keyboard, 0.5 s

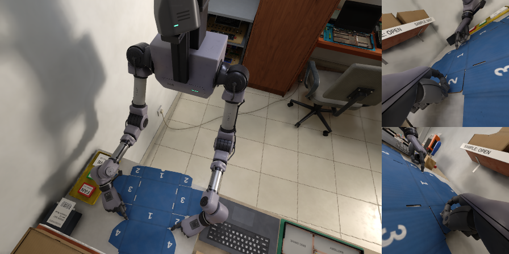R -339 1109 220, 13 96 -25, 43 -28 -86, 0, tips 32 78 94, 27 111 121, 5 40 64, -11 37 59, -27 36 55. L -15 1109 132, -25 96 -10, 90 26 36, 0, tips 33 -78 94, 26 -108 122, 5 -40 64, -11 -37 59, -27 -36 55. Base. Camera 1921, 1 84 54, 100 -1 0

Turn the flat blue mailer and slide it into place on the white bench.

R> a8 w20 q3 index 0 -1 1 L> a10 f1 w3 index 1 -1 0
